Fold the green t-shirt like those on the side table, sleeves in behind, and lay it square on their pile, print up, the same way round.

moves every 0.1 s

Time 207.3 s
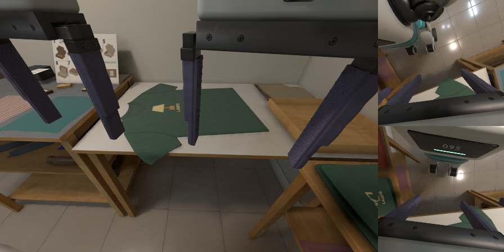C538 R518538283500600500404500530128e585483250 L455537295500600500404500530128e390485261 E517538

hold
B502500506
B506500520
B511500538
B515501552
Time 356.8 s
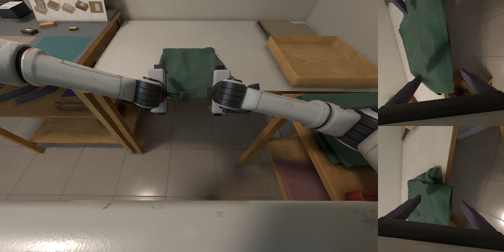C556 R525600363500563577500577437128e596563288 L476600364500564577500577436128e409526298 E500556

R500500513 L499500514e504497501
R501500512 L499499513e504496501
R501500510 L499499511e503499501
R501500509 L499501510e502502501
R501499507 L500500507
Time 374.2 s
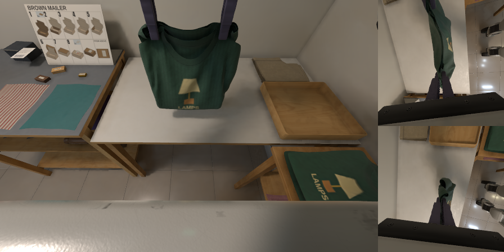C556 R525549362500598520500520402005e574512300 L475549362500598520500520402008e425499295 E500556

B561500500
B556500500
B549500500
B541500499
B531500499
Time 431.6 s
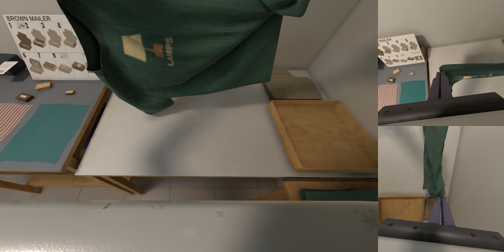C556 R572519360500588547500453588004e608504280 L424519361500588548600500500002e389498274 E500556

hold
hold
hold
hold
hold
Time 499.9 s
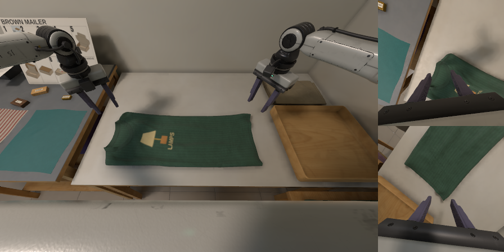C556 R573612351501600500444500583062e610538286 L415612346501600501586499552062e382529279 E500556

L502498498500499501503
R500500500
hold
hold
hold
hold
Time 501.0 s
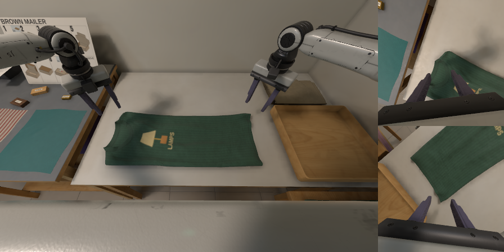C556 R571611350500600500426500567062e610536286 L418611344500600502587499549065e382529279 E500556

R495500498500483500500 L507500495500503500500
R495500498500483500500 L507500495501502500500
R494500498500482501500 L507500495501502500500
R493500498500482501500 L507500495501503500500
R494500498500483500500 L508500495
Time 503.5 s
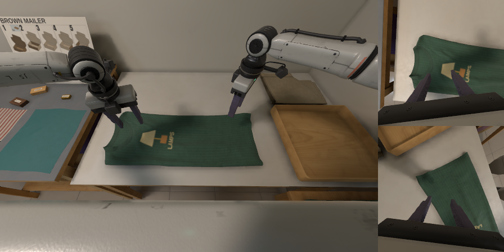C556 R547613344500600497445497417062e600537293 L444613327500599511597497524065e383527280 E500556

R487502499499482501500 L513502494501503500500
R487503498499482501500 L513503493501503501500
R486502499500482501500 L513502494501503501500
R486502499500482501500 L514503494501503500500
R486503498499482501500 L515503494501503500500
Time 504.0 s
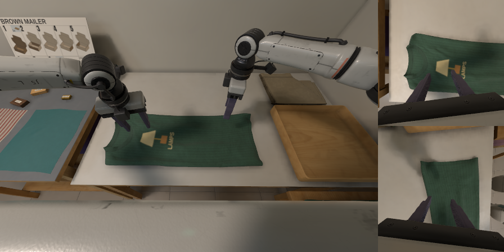C556 R540614344500600495477495403062e595538296 L452614324500599513598498518065e386527283 E500556

R485504498499482501500 L515503494501503500500
R484504499499483501500 L515504493501502500500
R484503499499483501500 L515504493501502500500
R484504499499482502500 L514504494501503501500
R485504499500482502500 L515504495501503501500
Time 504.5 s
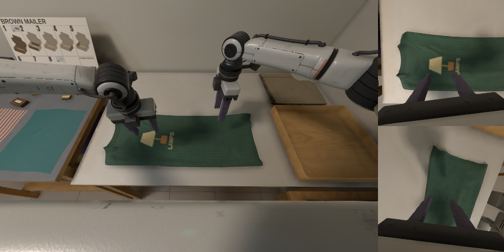C556 R531616343499600493512493401062e588540298 L460616320500599515599498513065e392528288 E500556

R485504499500482501500 L515504495501503500500
R484504499499482501500e485500505 L515504494501503500500
R484504499499482501500e486499504 L514504495501503500500
R485504500500483501500 L513504496501502500500
R486505500500483501500 L513505496501502500500
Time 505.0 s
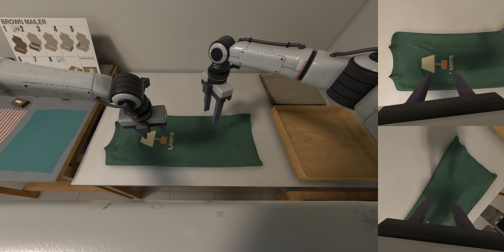C556 R523619342500600492545492411062e580542301 L468619318500599517600499508065e397530292 E500556

R487505500499482502500 L513505496501502500500
R486504500499482502500 L512504497501502500500
R487505499500483502500 L512504497e513498507
R487505499500483502500 L512505497500501500500e513499507
R487505499499482502500 L512505498500501500500e512504506
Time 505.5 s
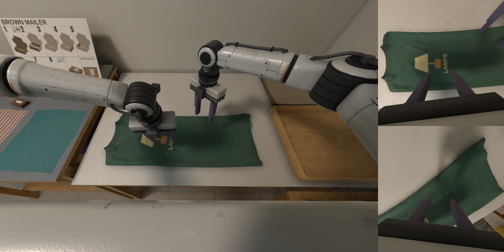C556 R515622342500600490572493431062e573544302 L475622316500598518600499505065e404531296 E500556

R487505500499483502500 L511505498500501500500
R487505500500483502500 L511504497500502500500
R488505500500483502500 L511505497
R488505500500483502500 L510506498501501500500
R488506500500482502500 L510506498
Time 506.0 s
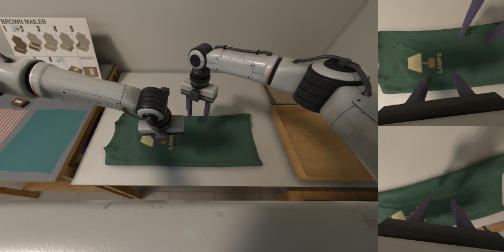C556 R508624342500599489591496459062e566546303 L481624314500598518600499503065e410533298 E500556

R488506500499482502500 L510505498501501500500
R489506500499483502500e487500500 L510505498
R489505500500483502500 L509506499500501500500
R489505500500483502500 L509506499
R490506500499485502500 L509506499500501500500
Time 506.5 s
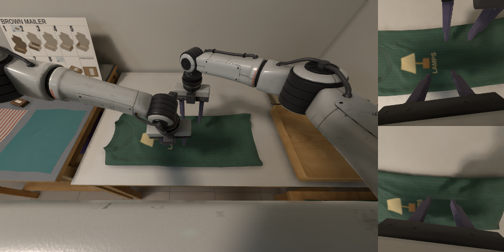C556 R502627342500599487600499491062e559547303 L486627314500598519600499501065e415536300 E500556

R494504500500491501500
L502501500
hold
hold
hold
hold
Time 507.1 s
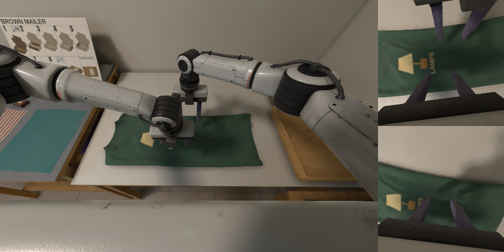C556 R501628342500599487600500499062e557548302 L487628313500598519600499501065e416536301 E500556

R498502500 L501502500
R496507500 L504507500
R494511500 L507511500
R493513500499499501500 L508513500501501501500
R492513500 L509513500
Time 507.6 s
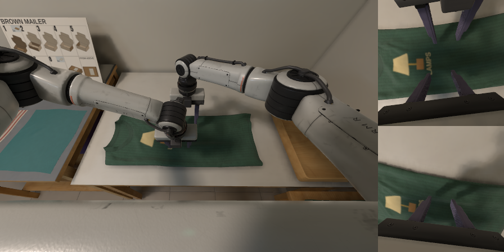C556 R498633342500599486600500500062e553550302 L490633314500598520600500500065e420539302 E500556

R492514500 L509513500
R493514500 L507513500
R495514500 L506513500
R497514500 L504513500
R497514500 L502513501
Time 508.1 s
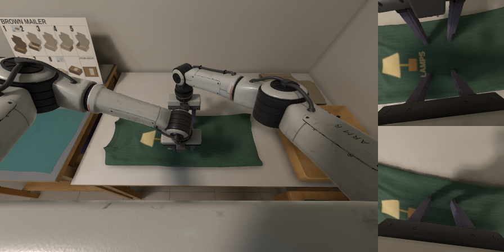C556 R495641342499599486600501500062e547555300 L494640314500598520600500500065e425544302 E500556

R498513500 L501512501
R499512499 L501510500500500500497
R499511499 L501507500
R499512499 L501507500
R499510500 L501508500500500500496
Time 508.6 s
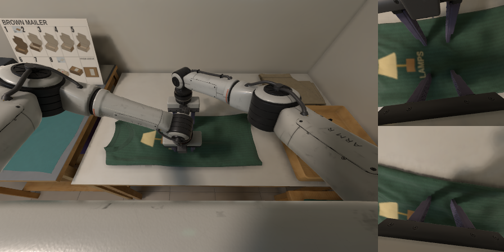C556 R495644343500599487600500500062e544557300 L494643315500598521600500500062e426547303 E500556

R499509500 L500508499
R499508500 L499507499499500500503
R499506500 L499506499
R499505500 L499505499
R499504501
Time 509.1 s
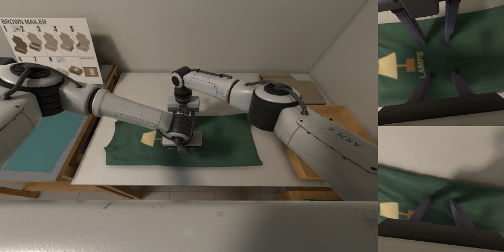C556 R494643343500599487600500500062e544556299 L494643314500598521600500500063e425547302 E500556

R500503501 L499504498
R500503500
hold
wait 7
R500503500500500500497 L499505499499500500495
hold
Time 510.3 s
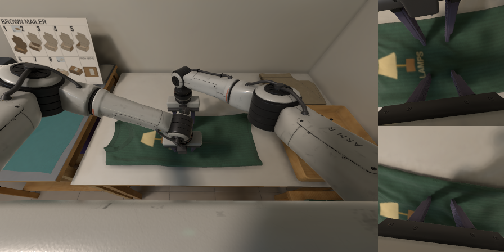C556 R494643342500599487600500500062e545556299 L495643314500598521600500500064e425547302 E500556

R500504500500500500496 L499504499499500501493
L499504499500500501504
R500503500499500500494 L499504499500500500497
hold
L499505499499500500496
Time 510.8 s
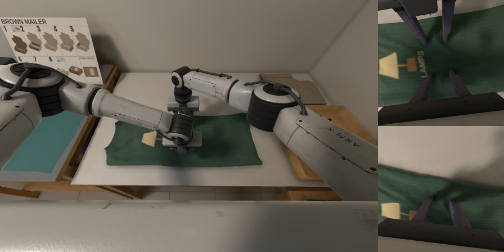C556 R494643343500599487600500500053e544556299 L495643314500598521600500499053e426547302 E500556

L499504499
R501504500500500500497 L499504499499500501496
R501504500500500500505
R501504500500500500509 L498504499500500500497
R501503500 L498504499500500500490
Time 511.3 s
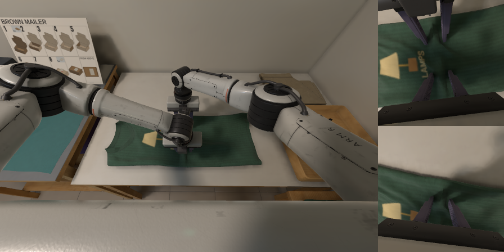C556 R494643343500599487600500500048e544556299 L495643314500598521600500499040e426547302 E500556

R501503500500500500496 L498504499499499500497
hold
R501504500499500500495
hold
R501503499500500500496 L499504500500500501495
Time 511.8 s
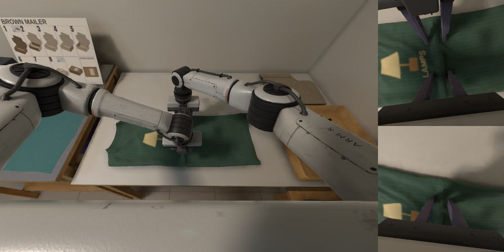C556 R494643343500599487600500500040e544556299 L495643314500598521600500500044e425547302 E500556

hold
R501504500 L499504500499500500493
L499504499499500500504
hold
hold
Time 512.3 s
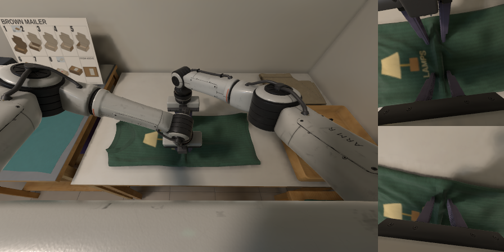C556 R494643343500599487600500500040e545556299 L495643314500598520600500500037e426547302 E500556

R501503500499500500492 L499504500500500500497
hold
L499505499499500500495
hold
L498504499
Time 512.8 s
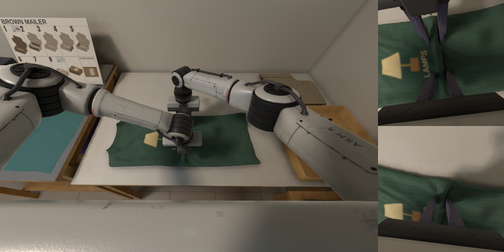C556 R494643343500599487600500501032e544556299 L495643314500598520600500499034e425547302 E500556

R500504499
R500504499500501500497 L499504500500500501496
R501503500500500500496
R501503500499500500495 L499504499500500500492
hold
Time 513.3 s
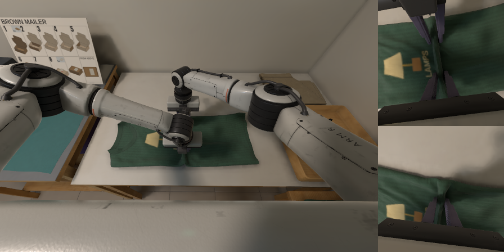C556 R494643343500599487600500500025e544556299 L495643314500598521600500499023e426547302 E500556

R501504499500500500492 L498505499499500500497
R501503499
R501503500499500500497 L498504500499499501492
hold
R501503500500500500497 L498504500500500500500
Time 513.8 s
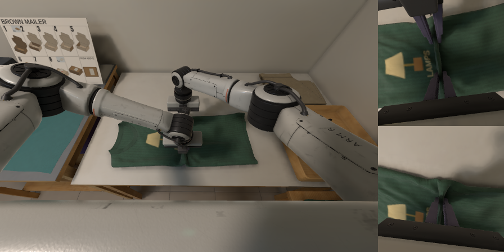C556 R494643343499599487600501500013e544556299 L495643314500598520600500500013e426547302 E500556

hold
R500501501 L500500501
hold
R500501500
hold
hold
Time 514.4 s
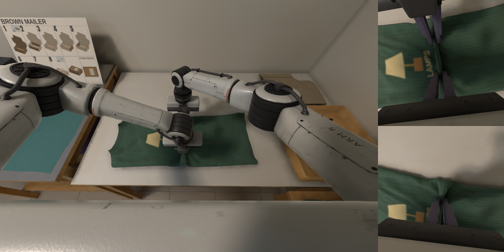C556 R494643343499599487600501501013e545556299 L495642314500598520600500500013e426547302 E500556

R500501500499500500496 L500502500500500500496
R500502500
R501502500500500500496 L500503500500500500496
L500503500500500500504
R501502500
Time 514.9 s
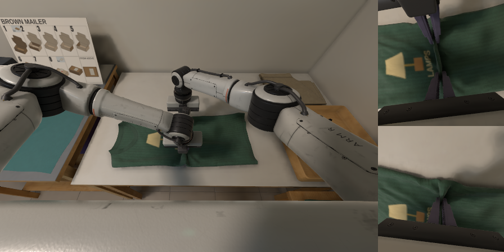C556 R494643343499599487600501501009e544556299 L495643314500598521600500499010e426547302 E500556

L499503500500500500509
R501503500500500500497 L499503500499500500490
L500503500499500500497
hold
L500502500
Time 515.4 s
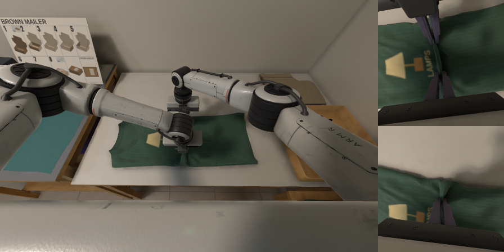C556 R494643343499599487600501501006e544556299 L495643314500598520600500499010e426547302 E500556

hold
L500503501
hold
hold
hold
L500502500
hold
hold
R501502500 L500503500
hold
hold
R501503500
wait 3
L500502500
hold
hold
L500503500
hold
R501502500
hold
R501503500
hold
hold
L500502500
hold
L500503501
hold
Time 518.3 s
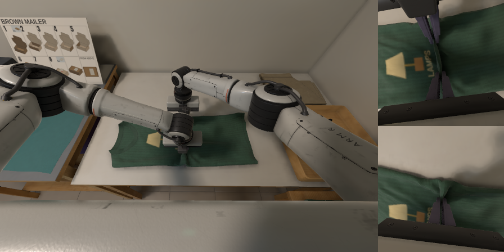C556 R494643343499599487600501501006e544556299 L495643314500598520600500499007e426547302 E500556

R501502500
hold
R501503500
L500502500
hold
L500503501
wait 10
R501502500 L500504501
hold
R501503500 L500503500
hold
hold
hold
hold
hold
L500504501
hold
hold
hold
L500503500
hold
hold
hold
hold
hold
hold
hold
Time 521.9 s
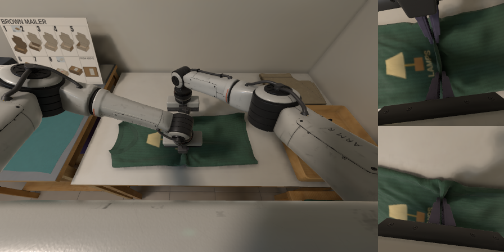C556 R494643343499599487600501501006e544556299 L495643314500598520600500499007e426547302 E500556

R501500500 L500500501
R501497500 L500497500
R501493500 L500494500
R501490500 L500491500
R501490500 L500490500
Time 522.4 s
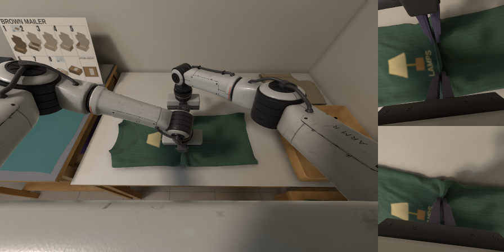C556 R494640342499599487600501501006e546555300 L495640314500598520600500499007e425546302 E500556

R500490500 L500489501
R500488500 L500489501
R500487500 L500488500
R500487500499501499500 L499487499
R500487500 L499487500
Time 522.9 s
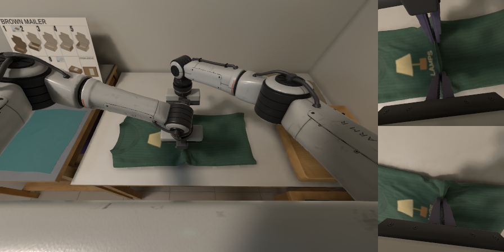C556 R494633342500599486600500500006e548552301 L494633314500598520600500499007e424542302 E500556

R500487500500500500500 L500487501
R501487500 L500487500
R501486500 L500486499
R500486500 L500486500
R500487500 L500487500
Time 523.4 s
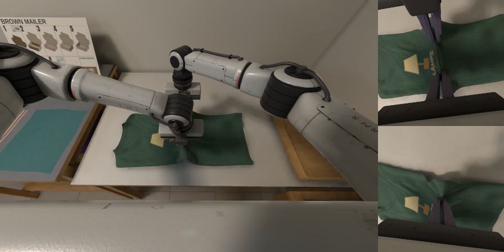C556 R494625343500599487600500500006e550549302 L494625314500598520600500499007e422538302 E500556

R500487500 L500487500
R500487500 L500487500
R500488499 L499488500
R500488500 L499489500500499500500e499490501
R500489500 L500489500
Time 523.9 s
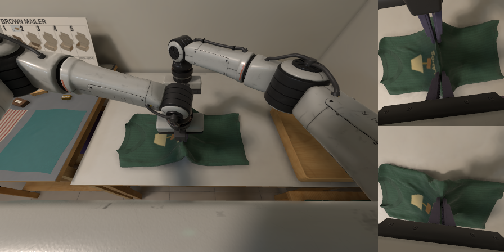C556 R494618343500599487600500500006e551545302 L494619314500598520600500500007e421534302 E500556

R500490500 L501490500
R500491500e499492502 L500491500
R500492500500500499500 L499492500
R500493500 L500494500
L500496500
